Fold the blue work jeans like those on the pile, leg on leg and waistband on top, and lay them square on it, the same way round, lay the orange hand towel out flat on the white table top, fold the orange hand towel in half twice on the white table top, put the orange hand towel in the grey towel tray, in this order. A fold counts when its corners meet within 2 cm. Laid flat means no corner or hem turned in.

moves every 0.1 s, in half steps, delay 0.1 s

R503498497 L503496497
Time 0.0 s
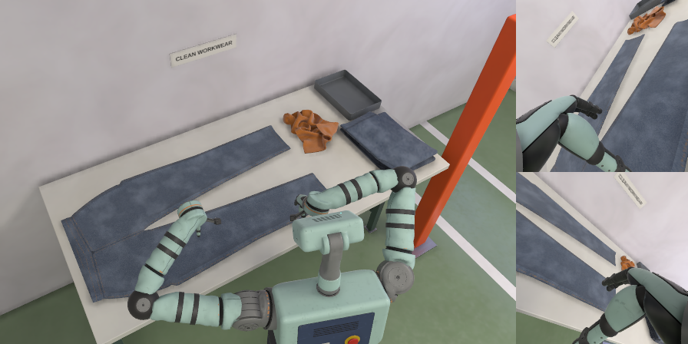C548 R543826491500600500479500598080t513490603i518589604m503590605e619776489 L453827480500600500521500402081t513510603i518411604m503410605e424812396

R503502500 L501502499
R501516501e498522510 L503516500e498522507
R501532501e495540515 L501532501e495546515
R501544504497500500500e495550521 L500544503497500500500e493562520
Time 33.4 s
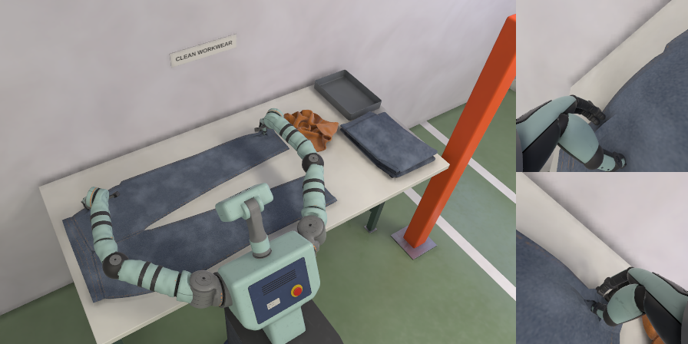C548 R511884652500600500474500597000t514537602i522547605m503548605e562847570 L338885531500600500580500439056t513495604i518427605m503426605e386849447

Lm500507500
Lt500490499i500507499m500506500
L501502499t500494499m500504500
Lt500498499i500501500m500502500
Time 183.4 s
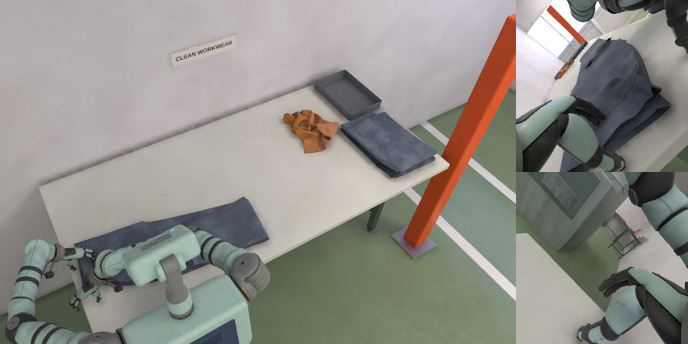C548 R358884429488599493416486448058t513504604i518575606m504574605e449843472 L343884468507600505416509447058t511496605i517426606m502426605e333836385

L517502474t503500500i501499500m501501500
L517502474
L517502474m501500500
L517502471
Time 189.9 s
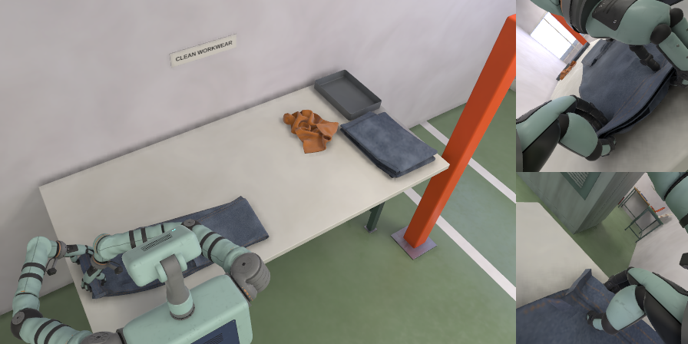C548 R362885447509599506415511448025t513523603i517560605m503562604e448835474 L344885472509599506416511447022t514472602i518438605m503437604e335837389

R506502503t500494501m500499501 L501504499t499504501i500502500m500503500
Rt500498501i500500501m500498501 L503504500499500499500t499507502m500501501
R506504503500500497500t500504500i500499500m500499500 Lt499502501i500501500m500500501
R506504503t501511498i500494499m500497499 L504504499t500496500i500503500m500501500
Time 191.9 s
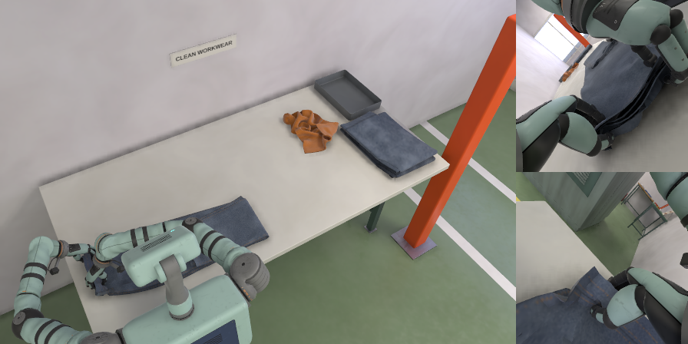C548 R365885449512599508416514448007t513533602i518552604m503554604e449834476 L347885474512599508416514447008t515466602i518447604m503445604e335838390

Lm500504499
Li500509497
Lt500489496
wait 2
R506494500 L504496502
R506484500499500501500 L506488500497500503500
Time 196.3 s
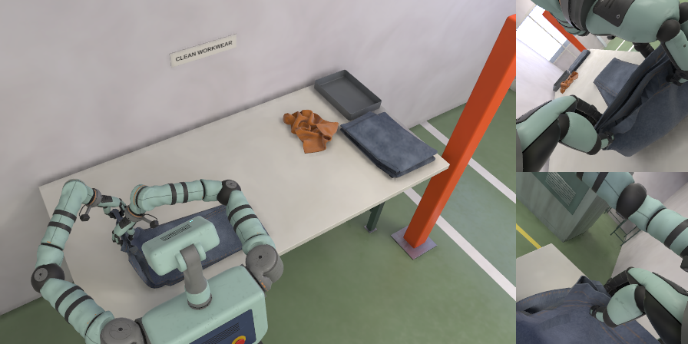C548 R396838466500600500412501453005t513533603i518550605m504551605e483811501 L381838493500600500412500453006t515466603i518448605m503447604e354810414

L503496500500500500500 B499439499
B499436499
L504496499 B499434499
B499432500
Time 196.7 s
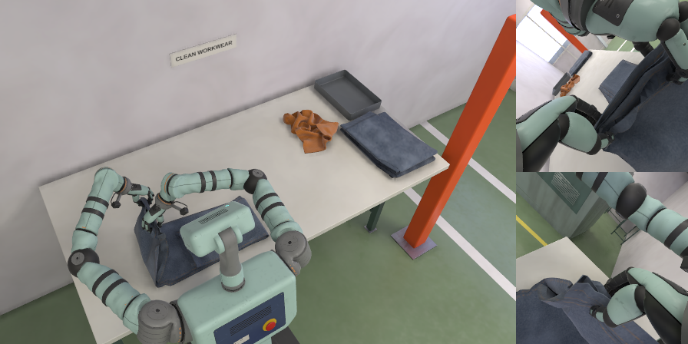C548 R419838480500600500411501454005t513533603i518550605m504551605e505811515 L404838508500600500411500454006t515465603i518448605m503447604e377810428

B499433500
B499436499
B499440499
B499445499
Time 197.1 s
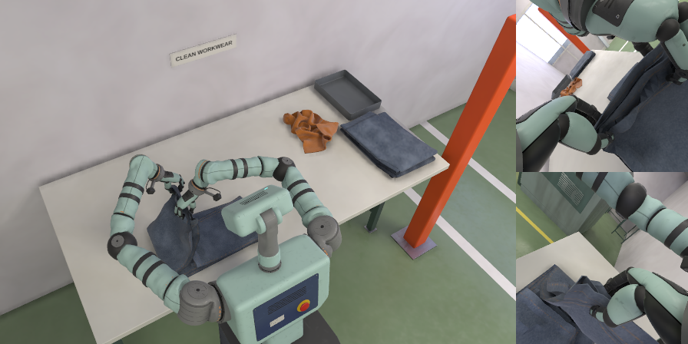C548 R445837496500600500411500454005t513533603i518550605m504551605e531811530 L430838523500600500411500454006t515465603i518448605m503447604e403810444

B499451499
B500459500
B500467500
B499475499
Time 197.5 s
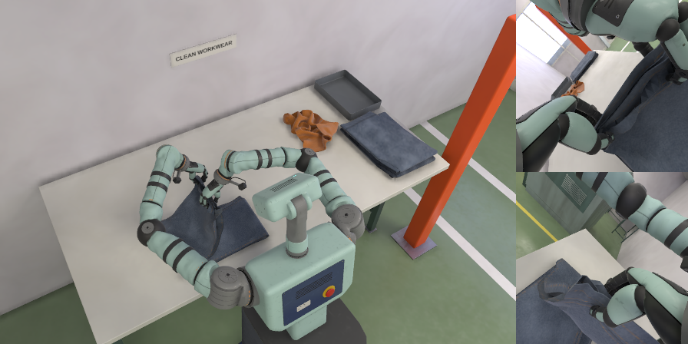C548 R464837508500600500411500454005t513533603i518550605m504551605e550811542 L449838535500600500411500454006t515465603i518448605m503447604e421810456

B500485500
hold
hold
hold
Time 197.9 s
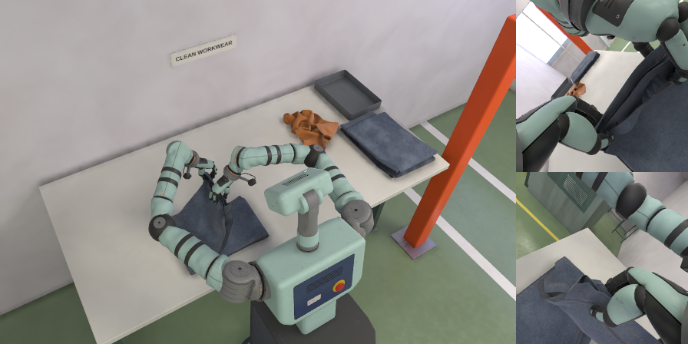C548 R470837512500600500411500454005t513533603i518550605m504551605e556811546 L456838539500600500411500454006t515465603i518448605m503447604e428810459

hold
hold
hold
hold
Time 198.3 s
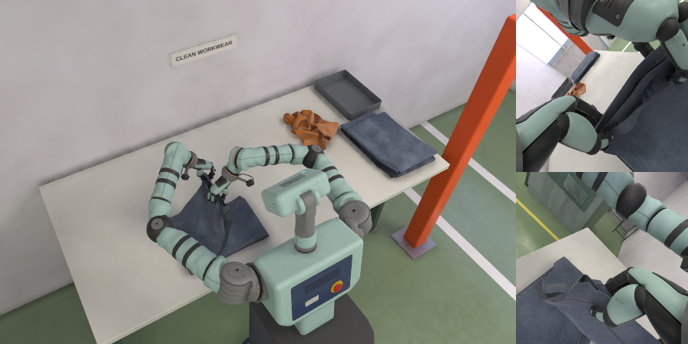C548 R469838511501600500411501454005t513533603i518550605m504551605e556811546 L455838538500600500411500454006t515465603i518448605m503447604e428810459

hold
hold
R506502500499500501500 L507500499499500501500
R513506502498500504500 L513506502498500504500
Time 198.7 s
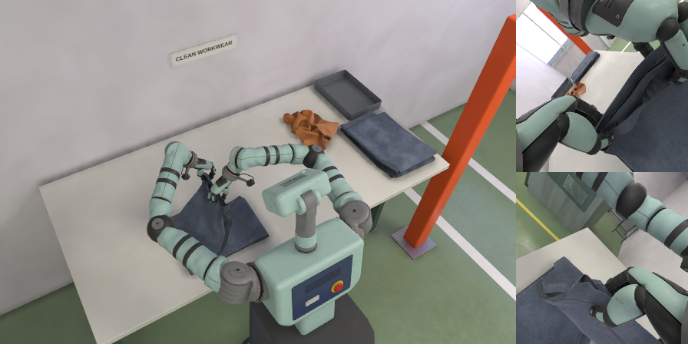C548 R469838511500600500411501454005t513533603i518550605m504551605e556811546 L455838539500600500411500454006t515465603i518448605m503447604e428810459

R518510505497500506500 L517512506497500506500
R521516508495500507500 L521516508498500507500
R524522511497500508500 L525520510497500508500
R528526510495500510500 L528524510495500510500
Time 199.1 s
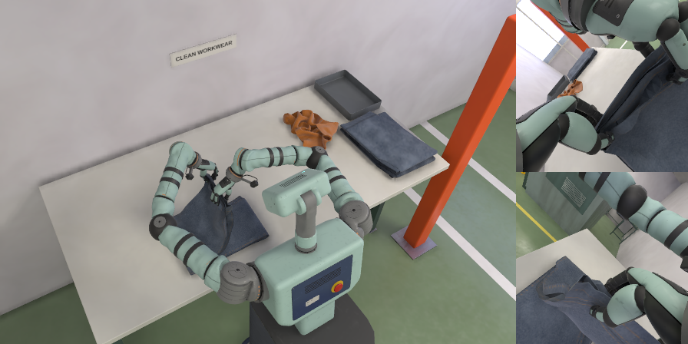C548 R472841513497600498411496454005t513533603i518550605m504551605e561816548 L457841540496600498411496454006t515465603i518448605m503447604e429810461

R528528510495500510500 L528526510495500510500
R528528510495498510500 L528526510495500510500
R527528508495498510500 L527526508495498510500
R527528508495500510500 L527528508495498510500
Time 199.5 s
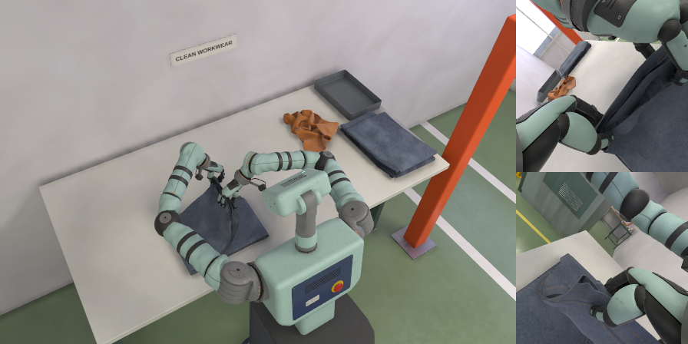C548 R477848515489599494412487454005t513533603i518550605m504551605e570824550 L463848543489599494412488454006t515466603i518448605m503447604e433812466

R527528508494500511500 L527528508495500513500
R527530508494500511500 L527528508495500513500
R527530508494500511500 L527528508495500513500
R527530508494500511500 L525530507494500511500
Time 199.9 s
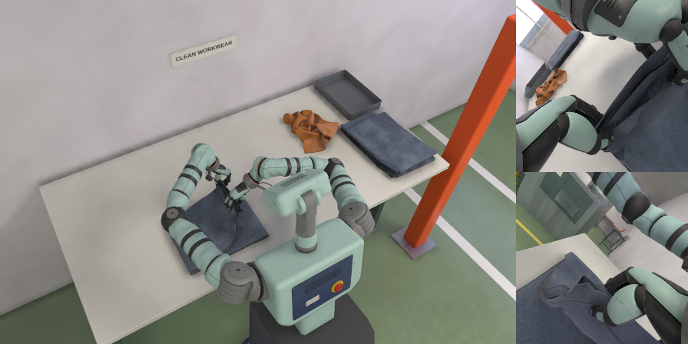C548 R483855517480598490414478455005t513533603i518550605m504551605e579834550 L468855545481598490414478454006t515466603i518448605m503448604e437813471

R525532507494500511500 L524530505494500511500
R522532507494500511500 L524530505495502513500
R521532505494500511500 L521532505495500513500
R518530505494500511500 L520532504495500513500
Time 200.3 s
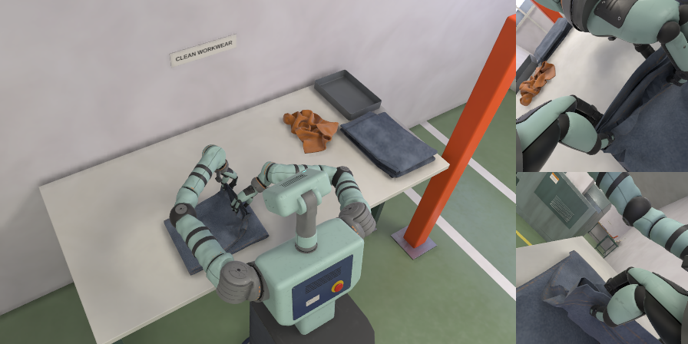C548 R488862519472595485416468456005t513533603i518550605m504551605e589844547 L473862547472595485416468456006t515466603i518448605m503448604e444815476

R515530502495500510500 L517528504495500510500
R513526502497500508500 L513524502497500508500
R510518502497500506500 L508518500497500506500
R506512500498500504500 L506512500498500504500
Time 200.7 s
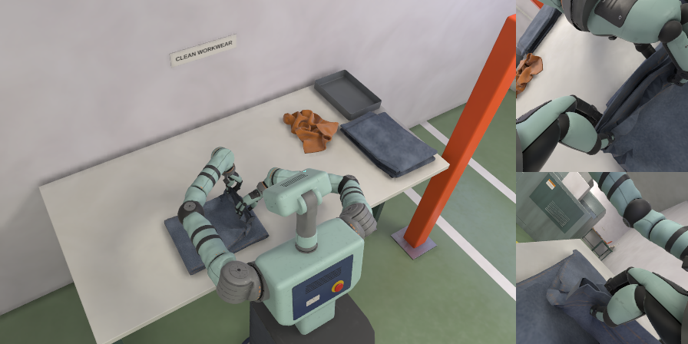C548 R491869521464592482419460458005t513533603i518550605m504551605e596851543 L477869548464592481419460457006t515466603i518448605m503448604e449817480

L503504497
hold
hold
hold
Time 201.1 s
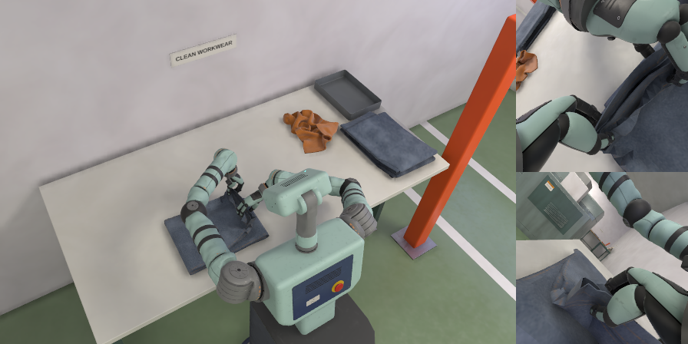C548 R492871521463591481420458458005t513533603i518550605m504551605e597853542 L477871548463591480420458458006t515466603i518448605m503448604e451818480

R500498497
hold
L499498496
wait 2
L500496497
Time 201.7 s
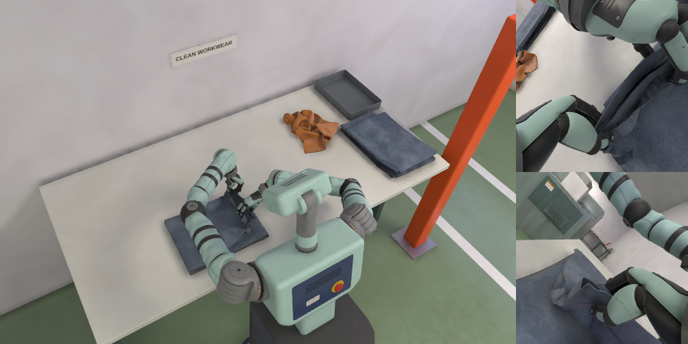C548 R492872521463591481419458458005t513533603i518550605m504551605e597853542 L477872548463591480420458458006t515466603i518448605m503448604e450818480

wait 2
R504502499500500503500 L503502497499500501500
R507508499498500504500 L506508500
R508510500 L506510500500500503500
R508510500499500501500 L507510499498500504500
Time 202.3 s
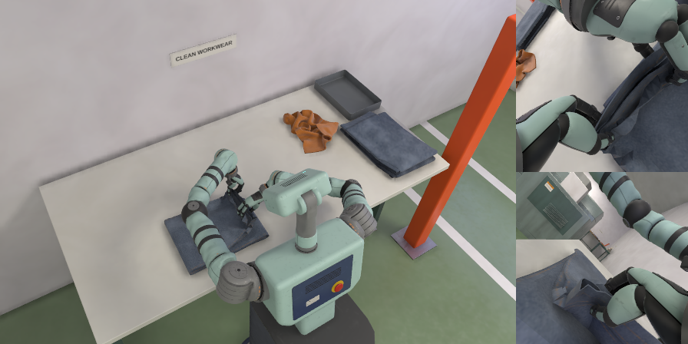C548 R493873521461590480420457458005t513533603i518550605m504551605e599855541 L478873549462590480420457458006t515466603i518448605m503448604e452818481

R507512499498500504500 L507510499498500504500
R507510499498500504500 L506510500
R508510500 L506510500500500503500
R507510502499500501500 L506510500
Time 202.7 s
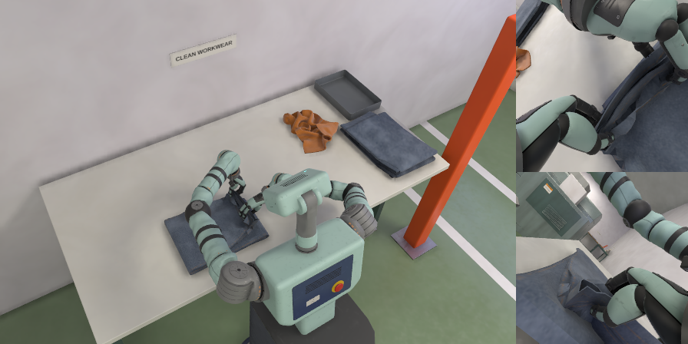C548 R494876522459589479421454459004t513533603i518550605m504551605e601857539 L479876549460589479421455458006t515466603i518448605m503448604e454820482

R504506499 L503504497500500503500
hold
hold
hold
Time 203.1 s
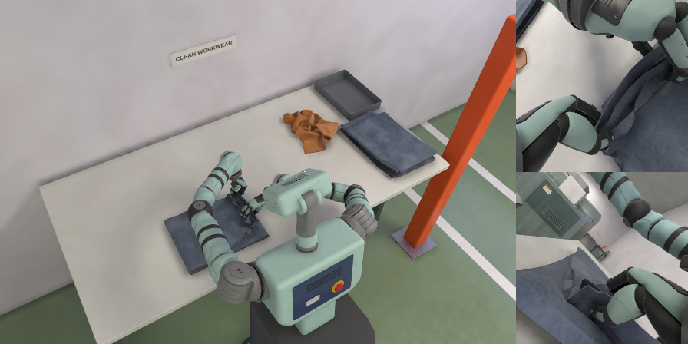C548 R495877522459588478422453459004t513533603i518550605m504551605e602858538 L480877550458588478422453459006t515466603i518448605m503448604e456820483

hold
L500498497
hold
Rt502511496i499492497m500496498 Lt500490496i499508497m500502499
Rt501499499i500500499m500503499 Lt499502500i500500499m500496501
Rt500486501i500510500m500510500 Lt498515501i500491501m500490501
Rt500481501i500513500m500512500 Lt498519501i500489501m500489501
Rt500481501i500514501m500510501 Lt498519501i500489501
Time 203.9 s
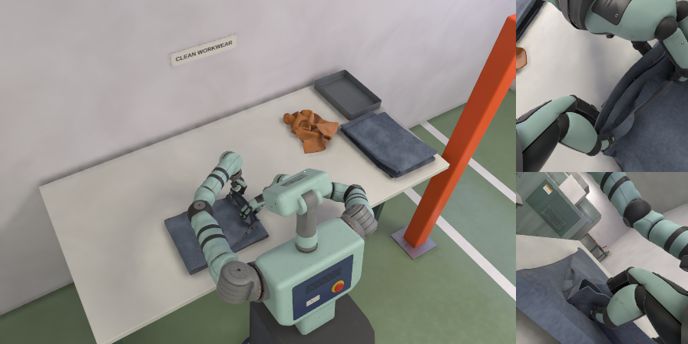C548 R495877522459588478421453459007t513532603i518551605m504553605e602858538 L480878550458588478422453459009t514468603i518447604m503446605e456820483

Rt500490500i500510500 Lt499511500i500494500
Rt500495500i500503500 Lt500504500i500498500
Rt500497500i500499500 Lt501500500
Li500501500
